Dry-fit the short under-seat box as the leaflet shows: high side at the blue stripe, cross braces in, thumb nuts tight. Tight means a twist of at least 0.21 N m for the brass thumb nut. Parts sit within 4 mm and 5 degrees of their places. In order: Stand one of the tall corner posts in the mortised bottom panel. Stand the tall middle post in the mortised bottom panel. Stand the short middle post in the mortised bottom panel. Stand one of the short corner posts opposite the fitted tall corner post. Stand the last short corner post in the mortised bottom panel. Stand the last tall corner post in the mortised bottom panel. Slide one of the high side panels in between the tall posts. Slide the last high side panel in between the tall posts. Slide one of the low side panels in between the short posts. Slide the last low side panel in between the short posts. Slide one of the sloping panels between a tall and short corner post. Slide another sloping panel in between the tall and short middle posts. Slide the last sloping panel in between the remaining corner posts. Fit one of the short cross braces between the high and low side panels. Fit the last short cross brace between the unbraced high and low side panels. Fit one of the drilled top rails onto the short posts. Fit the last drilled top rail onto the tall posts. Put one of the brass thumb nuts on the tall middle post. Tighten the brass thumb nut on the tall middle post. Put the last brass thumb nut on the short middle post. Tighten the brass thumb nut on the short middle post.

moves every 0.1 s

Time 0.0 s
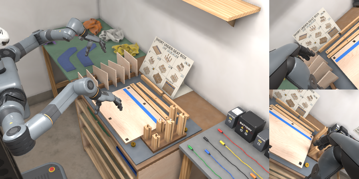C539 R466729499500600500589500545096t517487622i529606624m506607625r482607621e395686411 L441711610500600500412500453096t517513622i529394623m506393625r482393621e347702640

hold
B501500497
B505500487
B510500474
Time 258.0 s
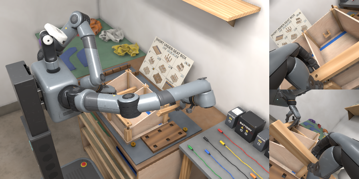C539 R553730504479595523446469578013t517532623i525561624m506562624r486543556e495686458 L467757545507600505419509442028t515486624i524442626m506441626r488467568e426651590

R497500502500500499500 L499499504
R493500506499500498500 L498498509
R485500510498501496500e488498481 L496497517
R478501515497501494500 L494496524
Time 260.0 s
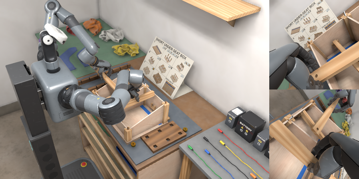C539 R503749541535594497449522583013t517532623i525561624m506562624r486543556e477676441 L457749599507600505419509442028t515486624i524442626m506441626r488467568e382652633

R498512500e499486507 L499499502
R500516499e501487509
R501521500 L500500501
R501520500
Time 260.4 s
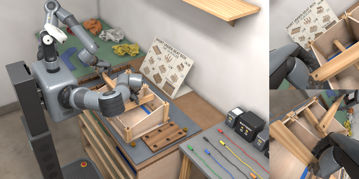C539 R503756541535593497449522583013t517532623i525561624m506562624r486543556e478671445 L457749600507600505419509442028t515486624i524442626m506441626r488467568e381652634

R500514500
R500506500
hold
hold
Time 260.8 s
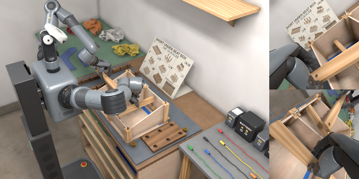C539 R503760541535594497449522583013t517532623i525561624m506562624r486543556e479671446 L457749600507600505419509442028t515486624i524442626m506441626r488467568e381652634

hold
R500500500
hold
R500501500
R501503500499500500500
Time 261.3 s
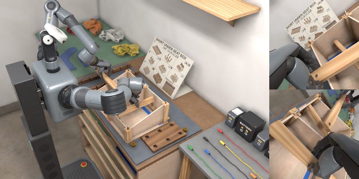C539 R503760541535594497449522583013t517532623i525561624m506562624r486543556e479671446 L457749600507600505419509442028t515486624i524442626m506441626r488467568e381652634

R503504500499500499500e503502502
R504505501499500499500e504503502
R504507501e505503504
R502508501e505502504
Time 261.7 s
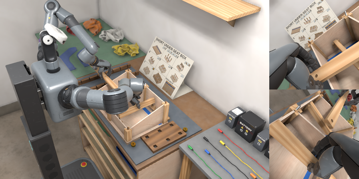C539 R505763541536593495449524583013t517532623i525561624m506562624r486543556e481671448 L457749600507600505419509442028t515486624i524442626m506441626r488467568e381652634

R500509500e504504502
R499509500e504504501
R499509500e504504501
R499507500e503504501
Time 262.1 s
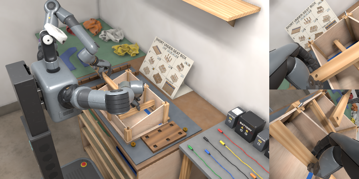C539 R505767541536593495449524583013t517532623i525561624m506562624r486543556e483673449 L457749600507600505419509442028t515486624i524442626m506441626r488467568e381652634

R500506500e502504500
R499503501e502504500
R499501502e502504500
Re502505500
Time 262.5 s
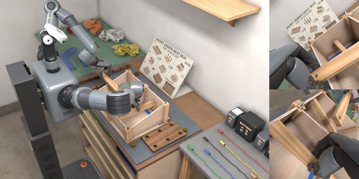C539 R504768542536593496449524583013t517532623i525561624m506562624r486543556e484674449 L457749600507600505419509442028t515486624i524442626m506441626r488467568e381652634

R499500501501500501500
R501501498506500503500e496511489
R502504496510500506500
R503507494511500508500e493516484
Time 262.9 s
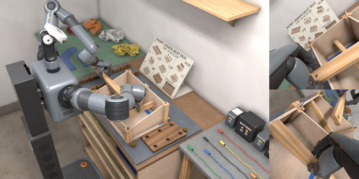C539 R504770541530595505448512584013t517532623i525561624m506561624r486543556e483678445 L457749600507600505419509442028t515486624i524442626m506441626r488467568e381652634

R503508495510500507500e495514488
R503507497506500504500
R501505499
R500505500
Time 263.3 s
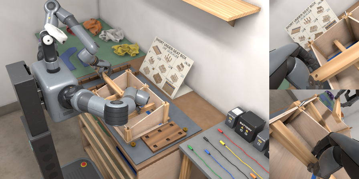C539 R505773540525596512447503585013t517532623i525561624m506562624r486543556e482682442 L457749600507600505419509442028t515486624i524442626m506441626r488467568e381652634

R500504500
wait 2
Rt501520493i500492497m500488494
Rt500505499i500498500m500497499
Rt500499500i500501500m500501500
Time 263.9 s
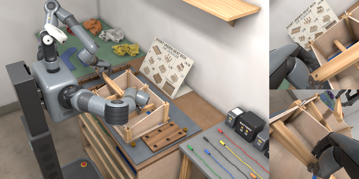C539 R505773540525596512447503585014t517531623i525562624m506562624r486543556e482682442 L457749600507600505419509442028t515486624i524442626m506441626r488467568e381652634

Rt500499500i500502500m500501500
Rt500499500i500502500m500502500
Rt500498500i500502500m500502500
Rt500493500i501507500m500507500r500499503
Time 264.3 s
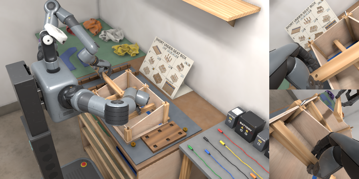C539 R505773540525596512447503585020t517529623i525564624m506565624r486543556e482682442 L457749600507600505419509442028t515486624i524442626m506441626r488467568e381652634

Rt500487500i501513501m500512500r500498506
Rt500488500i501513501m500512500r500497507
Ri501508500r500498506
Rr500500505
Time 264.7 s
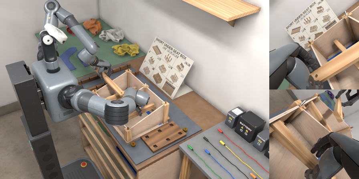C539 R505773540525596512447503585045t517516623i526578625m506577625r487540564e482682442 L457749600507600505419509442028t515486624i524442626m506441626r488467568e381652634

hold
hold
Rr500500501
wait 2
R499499500
R499495500
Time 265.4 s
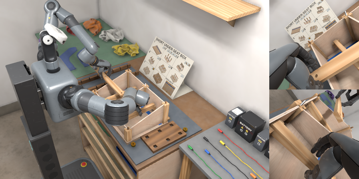C539 R505773540525596512447503585046t517516623i526578624m506578625r487540567e482682442 L457749600507600505419509442028t515486624i524442626m506441626r488467568e381652634

R500489500
R500481500
R501474500 L500500499
R504469497500500501500 L500500496
